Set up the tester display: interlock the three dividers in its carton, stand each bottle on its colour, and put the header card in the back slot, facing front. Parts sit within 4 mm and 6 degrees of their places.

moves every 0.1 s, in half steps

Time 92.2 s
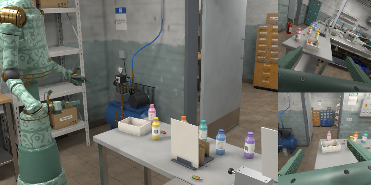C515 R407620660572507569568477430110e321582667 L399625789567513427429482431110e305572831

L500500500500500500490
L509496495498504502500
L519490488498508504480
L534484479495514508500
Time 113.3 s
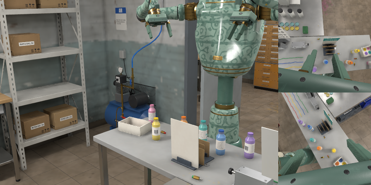C515 R528535679521585451408500461110e506507774 L606535607453585475453500588040e701509619

R500502500 L500502500
R502508502e500512500 L502508502e500510500
R502516502e500522498 L502516502e500520500
R502524500e500530498 L500524500e498528500
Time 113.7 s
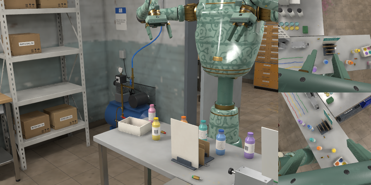C515 R528537679521585451408500461110e506510774 L606537607453585475453500588040e701511619

R500530500e500534498 L500530500e500532500
R500538500e500540500 L500538500e500536500
R500544502e500544500 L500544502e500542500
R502544502e500546500 L500544502e500544500
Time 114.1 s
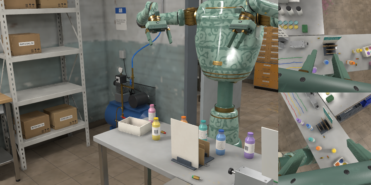C515 R528545679521585451408500461110e506518774 L606545607453585475453500588040e701519619

R500542500e500544500 L502542500e500542500
R500538500e500540498 L502538500e500538500
R500534500e500538500 L500534500e500534498
R502538500e500540500 L500538500e500538498
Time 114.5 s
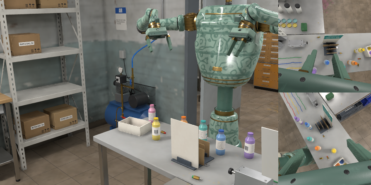C515 R528554679521585451408500461110e506527774 L606554607453585475453500588040e701527619

R500542502e500544500 L502542500e500544500
R500534502e500538500 L502534502e498540500
R502532500e500534500 L500532502e498534498
R502534500e498538498 L500534500e498536498
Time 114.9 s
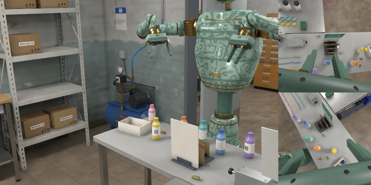C515 R528561679521585451408500461110e506536774 L606561607453585475453500588040e701536619

R500542500e498546498 L500542500e500544498
R500546500e500548500 L500546500e500548498
R500542500e498544500 L500542500e500542498
R500538500e498542498 L500538502e500540498
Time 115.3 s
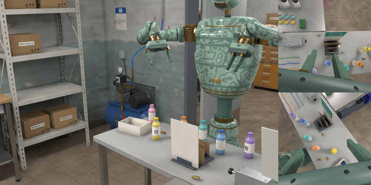C515 R528572679521585451408500461110e505546774 L605572607453585475453500588040e701546619

R502542502e498544498 L502542502e500544498
R502544502e498546500 L500544500e500546498
R500546500e498548500 L500546500e498548498
R500542500e498546498 L500542500e498544498
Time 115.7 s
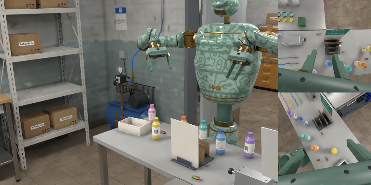C515 R528582679521585451408500461110e505556774 L606582607453585475453500588040e700556618

R500538500e498542498 L500538500e498540498
R500536500e498538498 L502536500e500538498
R500538502e498538498 L502538502e500538498
R500536502e498538500 L500536500e498538496
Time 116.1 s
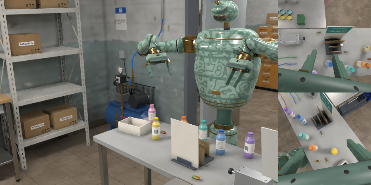C515 R528590679521585451408500461110e505565773 L606590607453585475453500588040e700564618

R500542500e496542498 L500540500e498542496
R500542500e496546498 L500542502e498544496
R500544500e496548498 L500544502e498546496
R502542500e496546498 L500542500e498546496
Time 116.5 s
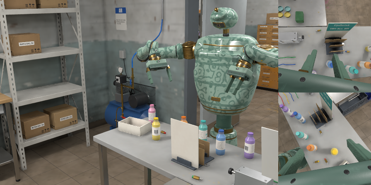C515 R528600679521585451408500461110e504575773 L605600607453585475453500588040e700574617

R502542502e496546498 L502544500e498546496
R500544502e496546498 L502544500e498546496
R500544500e496548498 L500542500e499546494
R500540500e496546498 L500540500e499544494
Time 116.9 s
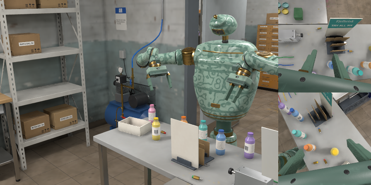C515 R528609679521585451408500461110e503585773 L606609607453585475453500588040e700584616

R502538500e496544498 L500538502e499542494
R502532500e496540496 L502532502e497538494
R502524502e494536495 L502526500e497534494
R500516502e496526498 L502518500e498524496
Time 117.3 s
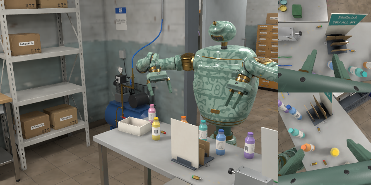C515 R528616679521585451408500461110e502594772 L606616607453585475453500588040e700593614

R500508500e498514498 L500508502e498512498
R502504502
hold
hold
